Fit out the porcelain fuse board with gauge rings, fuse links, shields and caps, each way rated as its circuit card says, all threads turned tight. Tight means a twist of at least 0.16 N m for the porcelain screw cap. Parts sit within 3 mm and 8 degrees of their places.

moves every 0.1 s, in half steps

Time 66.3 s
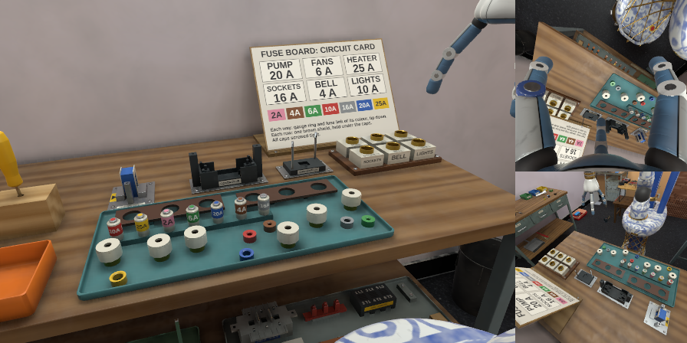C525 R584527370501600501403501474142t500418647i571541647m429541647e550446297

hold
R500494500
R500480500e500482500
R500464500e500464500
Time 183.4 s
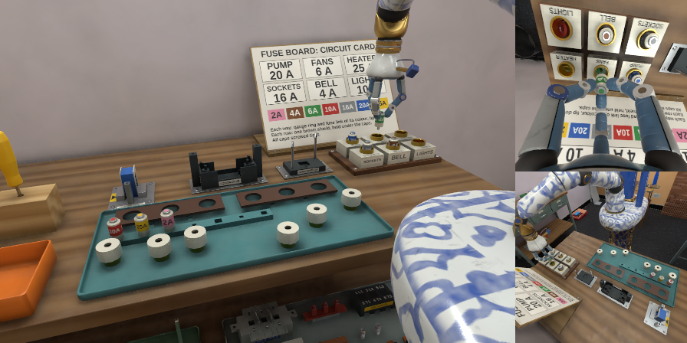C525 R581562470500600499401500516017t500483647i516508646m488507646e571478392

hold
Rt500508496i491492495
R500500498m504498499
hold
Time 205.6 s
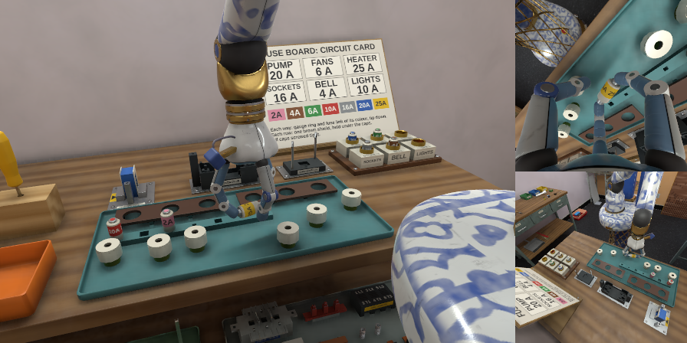C525 R498575375504600493449508586046t500474645i530513646m469514646e523453328

R516552500495500495500
R506546499495500495500e475536516
R502534502e480528511
R500520500e489516507
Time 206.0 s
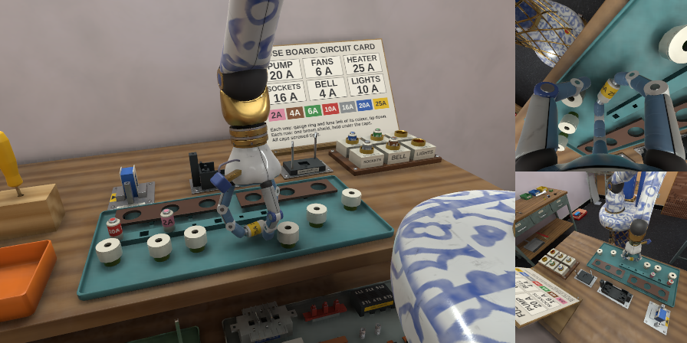C525 R499583375507599490450512586046t500474645i530513646m469514646e519460331

R500512500e495508505
R500512500e495508505
Re497504503
R500502500
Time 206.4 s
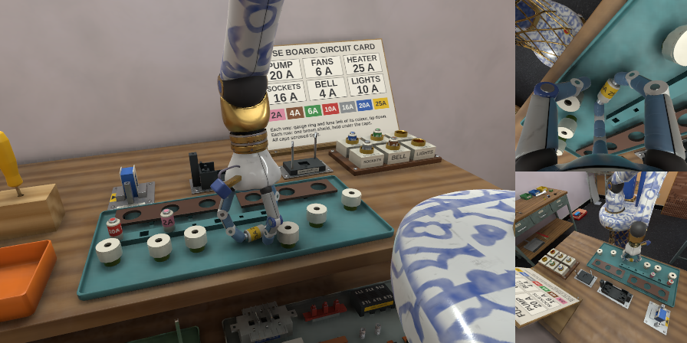C525 R499585375506599490449512585046t500474645i530513646m469514646e518461332

Rt500497500i493500498m507500498
R502500498t500490502i500504500m501504500
R502498498t500486502i505507501m496506501
R503498495t500488502i506507501m496507501
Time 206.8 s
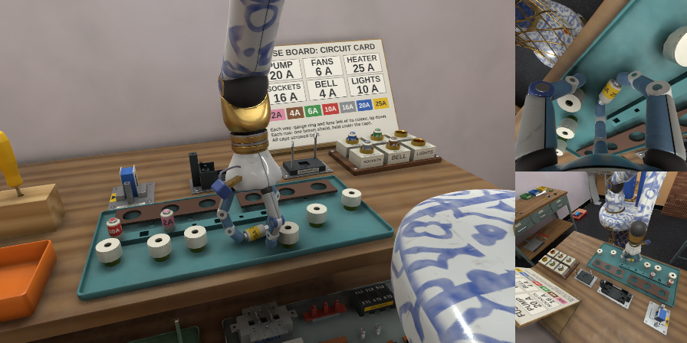C525 R500585374506599490450512586058t500463646i532518646m467518646e518461332

Ri505506501m496505501
Ri503502500
Ri501500500m499500500
hold
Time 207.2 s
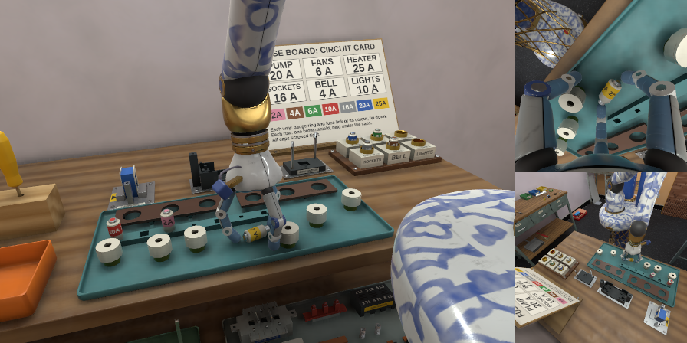C525 R500585374506599490450512586067t500459647i536521647m464521647e518460332

hold
Ri499500500
hold
R500482500
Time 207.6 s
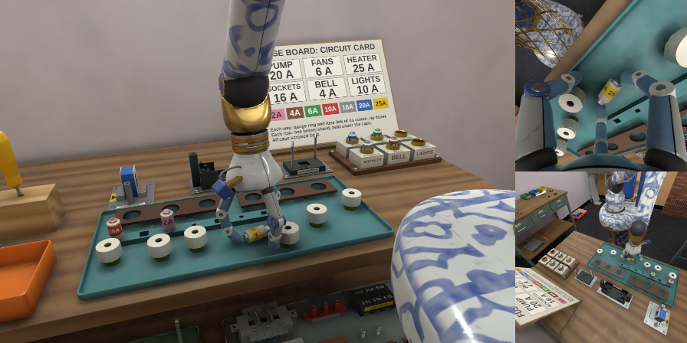C525 R500585374506599490450512586066t500459647i536521647m464520647e518460332

R502460500
R502452500502488498500
R500460498506472490500t500502500i498499500m502499500
R498470500509456486500t500508500i493496500m507496500
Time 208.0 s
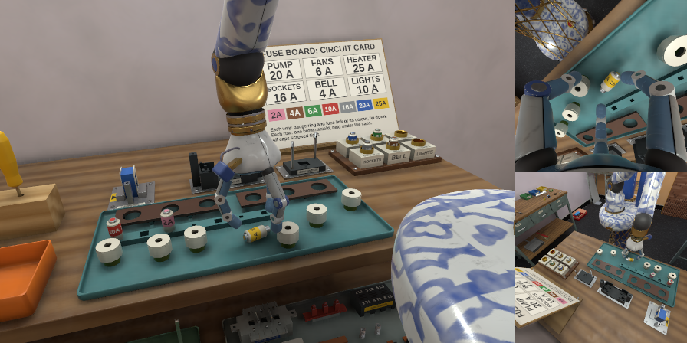C525 R500576374511599494439512579065t500460647i535520647m465520647e521456328

R498476498510444481500t500512500i489494500m511494500e491506459
R498482500507440478500t500512500i490494500m511494500e484514458
R494486499506440474500t500504499i495497499m505497499
R492490502504442472500t500502500i499499500m501499500
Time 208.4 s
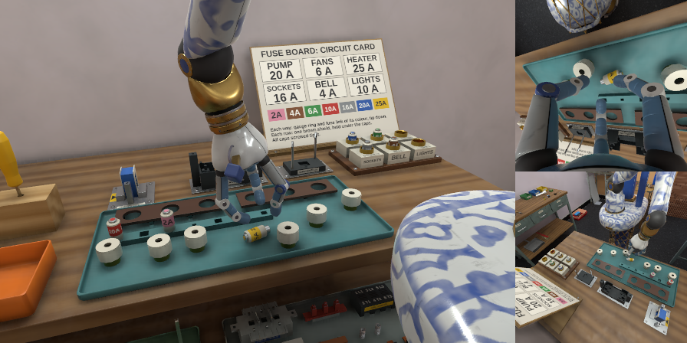C525 R499572374525597505416519552042t500472647i525515647m475514647e518458320

R490494500502442471500t500502499i498498499m502499499
R488496501499442469500t500506499i494496498m506496498
R488500503499444467500t500501500i499499500m501500500
R488504503496446464500t500503499i496498499m504498499
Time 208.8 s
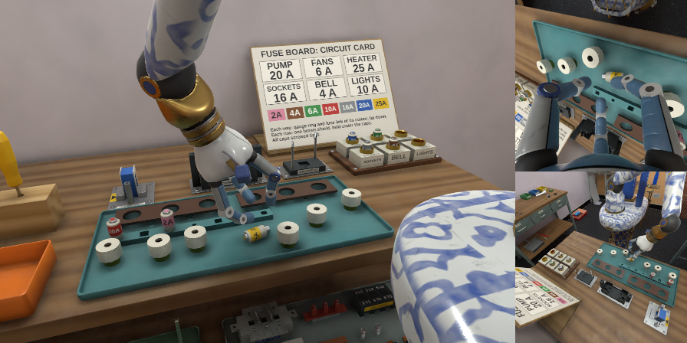C525 R497572375543588520410542509035t500474646i522512646m478513646e514463316

R488506503492446463500t500498501i502501501m498501501
R490510502489448461500
R492514502489452461500e473550488
R496514501490458465500e475548487
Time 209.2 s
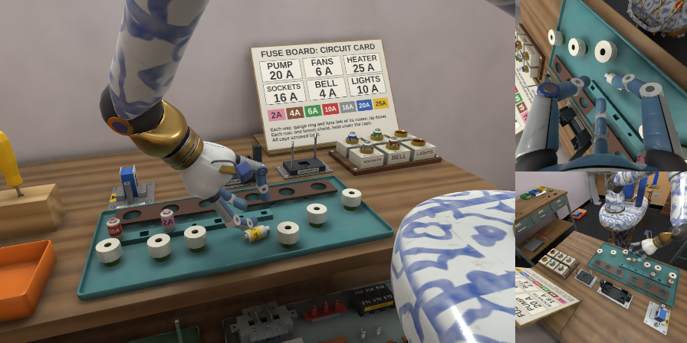C525 R496573376557576532428564475038t500473647i523513646m477513646e508472314

R498514498491468469500
R500508500494480481500
hold
R500500500
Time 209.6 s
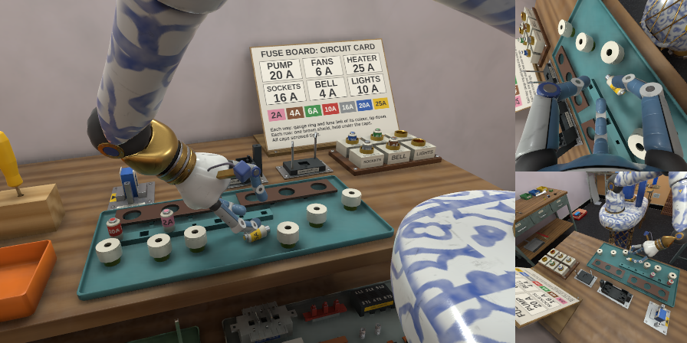C525 R496575376561571536439571464038t500473647i523513646m477513646e506478314

hold
hold
hold
R499516496
R496534493
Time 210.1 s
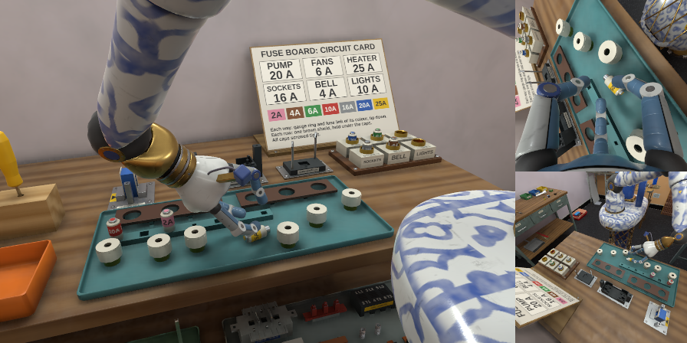C525 R495577375561571536439571464038t500473647i523513646m477513646e506478313

R496542493
R499536496
R500528500
R500518502
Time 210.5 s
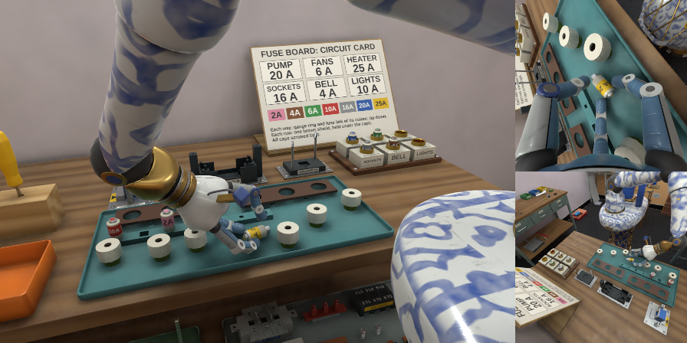C525 R495584375561571536439571464038t500473647i523513646m477513646e504484314

R500510502
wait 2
Rt500503500i498499500m502499500
Rt500505500i496498500m504498500
Rt500505500
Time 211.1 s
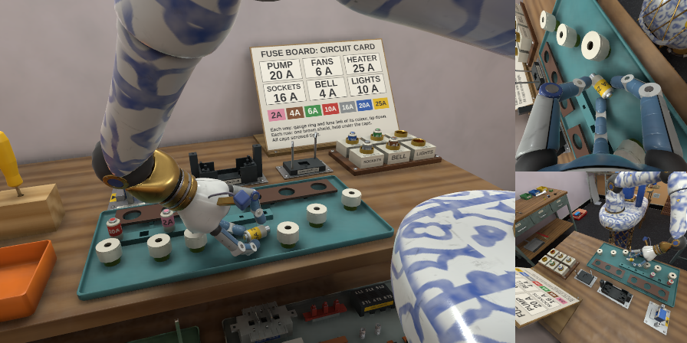C525 R495585375561571536439571464033t500476647i521512646m479512646e503484314

Rt500505500i496498500m504498500
Rt500505500i496498500m504498500
Rt500505500i496498500m504498500
Rt500505500i496498500m504498500
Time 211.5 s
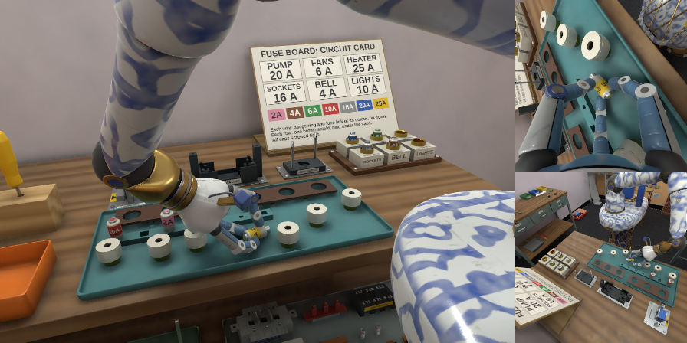C525 R495585375561571536439571464023t500482647i518510647m482510647e503484314

Rt500505500i499500500m500501500
Rt500505500i500501500m500501500
Rt500505500
Rt500502498i495497498m505497498
Rt500504497i490494496m509495496
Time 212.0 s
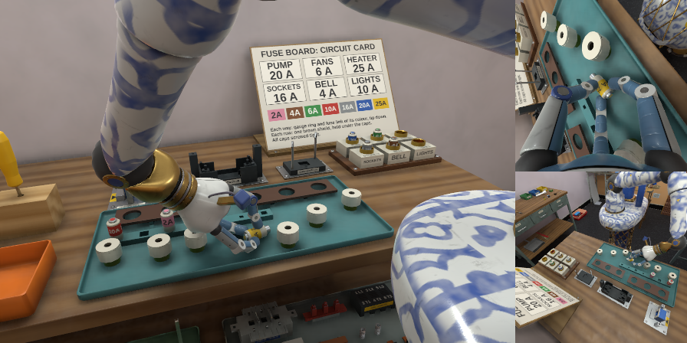C525 R495585375561571536439571464020t500486647i517510647m482510647e503484314

Rt500504497
Rt500505498i490495496m509496496
Rt500506498i490496496m511496496
Rt500507497i489495495m512496495
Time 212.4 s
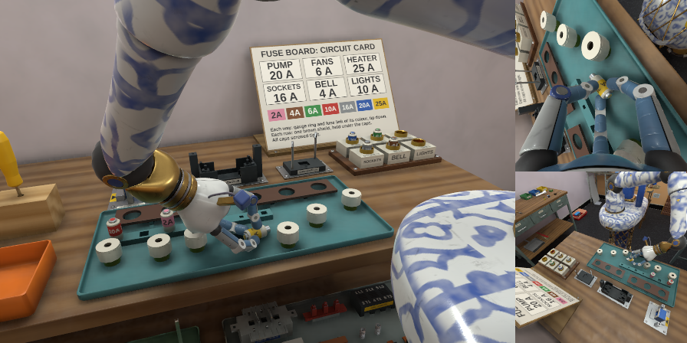C525 R495585375561571536439571464017t500487646i516508647m483508646e503484314

Ri488495494m513495494
R500498500
R500482500500502500500i487495494m512495495
R500462500500502502500
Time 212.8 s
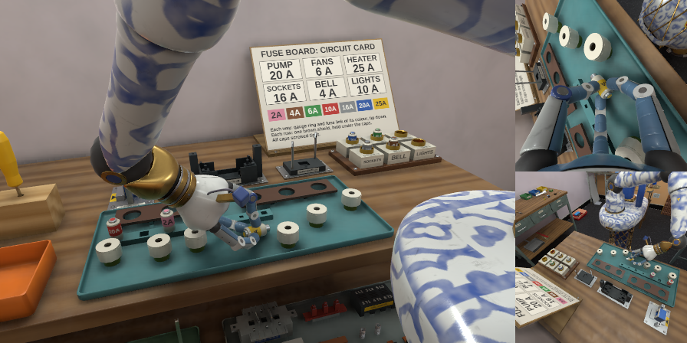C525 R495584375561571536439571464016t500489645i516508646m484508646e504484314

R502434500503504512500
R504410499503506524500m513496494e543406482
R507394503503508530500i487496494e560392482
R514392509503508530500e570394490
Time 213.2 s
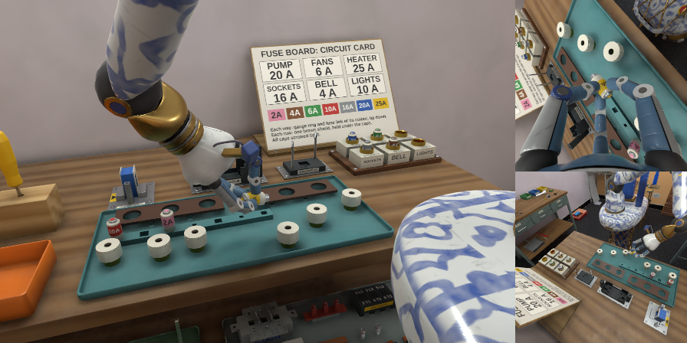C525 R495564375549580535426559469016t500489645i516508646m484508646e512466311

R534410531503510530500i486496494e573404504
R557434551503512530500t500504498
R573464568503514530500m513497494
R580486574503512530500i487497494
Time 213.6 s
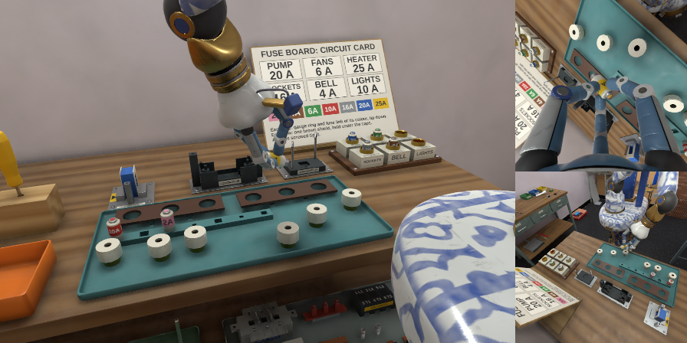C525 R505552384535587533414544476016t500489645i516508646m484508646e527448315

R583496576501510531500
R583498576500510529500
R583498578498510529500
R583498578499510531500
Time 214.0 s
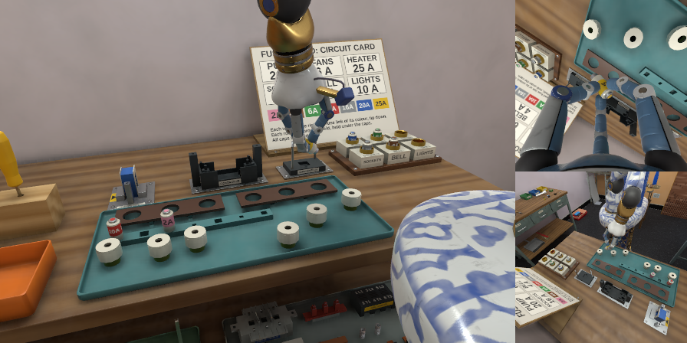C525 R524552402516594531404522483016t500489645i516509646m484509646e540440326

R583496578499510531500t500503499
R581496578499510531500i486497494
R581496578497512531500
R583496578497512531500m514497494
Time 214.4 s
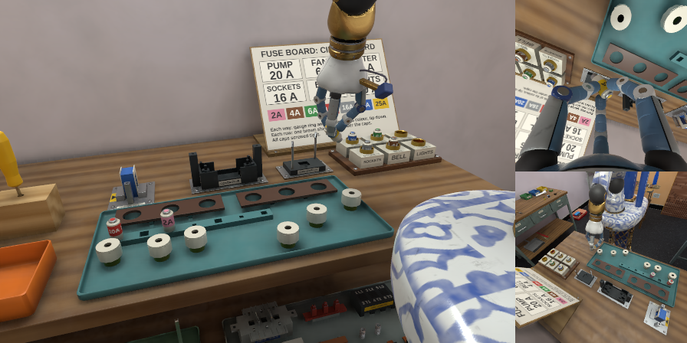C525 R541552418497596529400500492016t500489645i516509646m483509646e555436341

R584496580496510530500
R584496580494510530500t500502499
R584498580495510532500
R584498580495510532500
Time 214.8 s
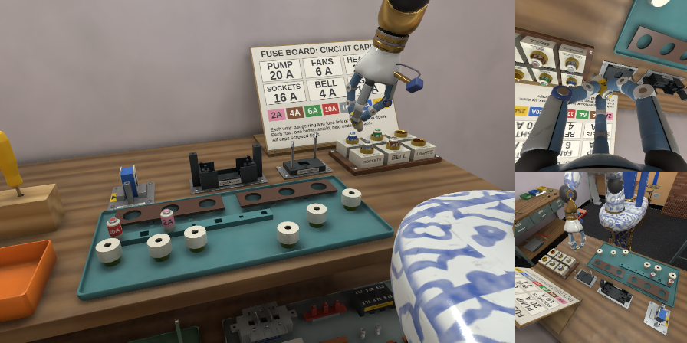C525 R559552434480594526402479500016t500489645i516509646m484509646e572437355

R584498580493510532500e562534568
R581498578493510530500
R584498580493510530500
R586500579493510530500
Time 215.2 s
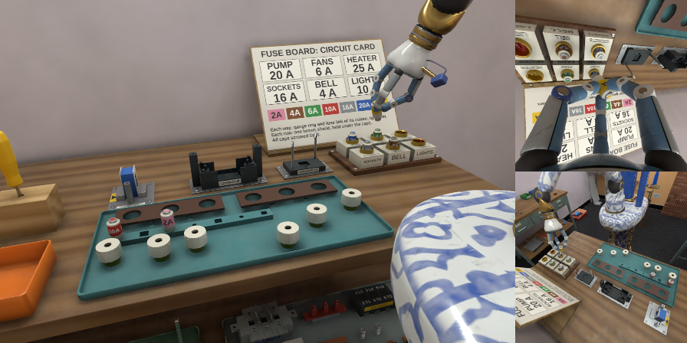C525 R576552450462589523409459509016t500489645i516509646m484509646e584446369

R586500579491510531500m514498494
R586502579490510529500t500501499
R586508579490510529500
R582518574490510529500
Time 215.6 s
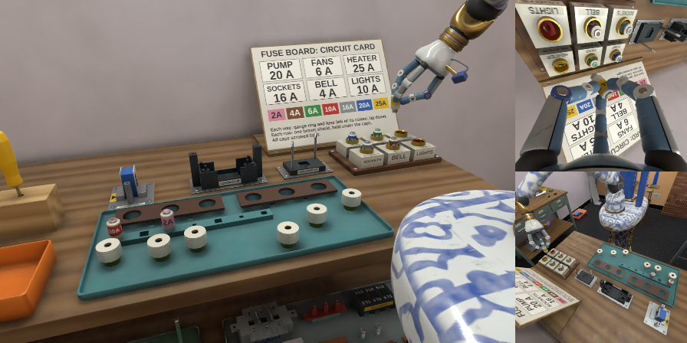C525 R593553466445581520421442518016t500489645i516509646m484509646e600464383

R564544555492508520500
R541564536
R517562519500504502500t500501500m515497494
R504546507
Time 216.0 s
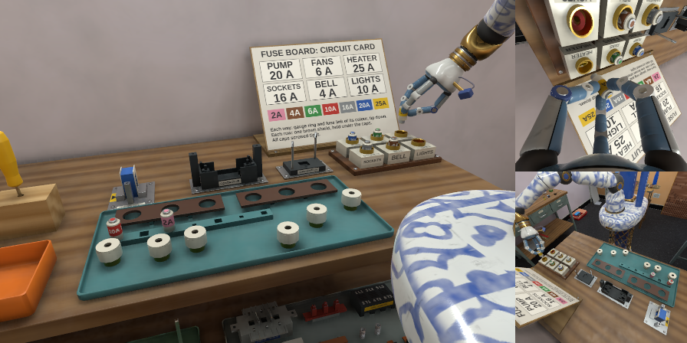C525 R601564473440578519425438522016t500489645i516509646m484509646e609484390

R498524502
hold
hold
hold
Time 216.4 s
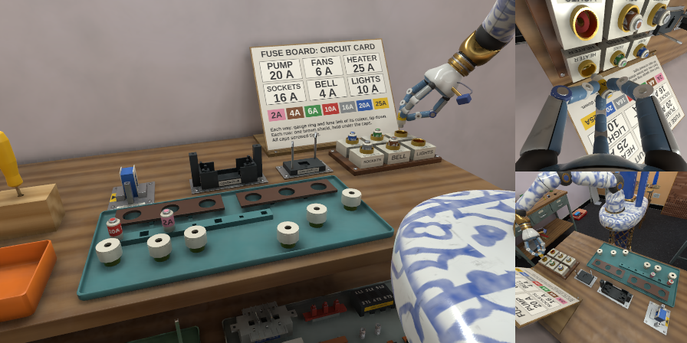C525 R601566473441578520425438522016t500489645i516509646m484509646e609485391

hold
R502506498i487498495m513498495
R503512497t499500500i489498495m511498495
R503514497500500502500i490498496m510498496
R504514499
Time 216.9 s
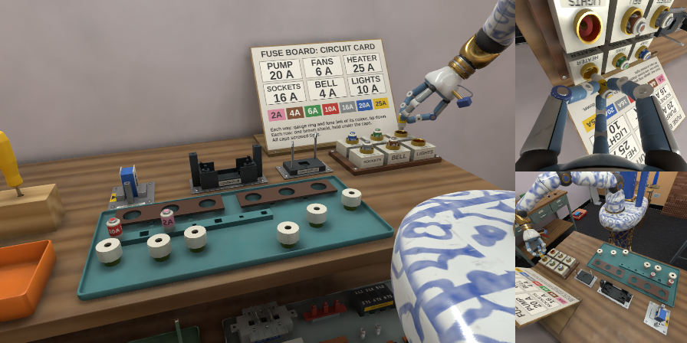C525 R601568473441578519425438522016t500489645i516509647m484509647e610486391

R502518500i491498496m509499496
R500522500
R500526500i491499497
R500524500t500499500m508499497
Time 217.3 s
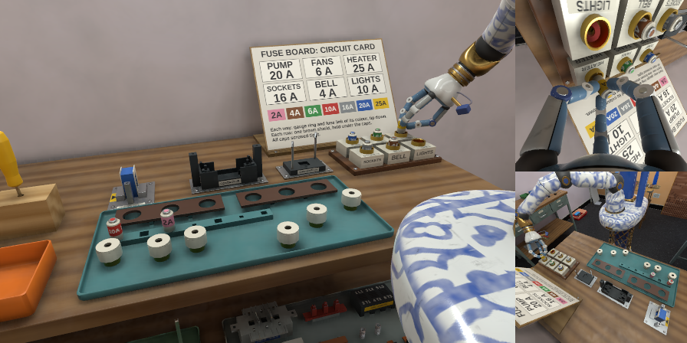C525 R601573473440578520426437522017t500488646i516509646m483509646e611489392

R500514500i492499497
hold
hold
R500500500495500487500
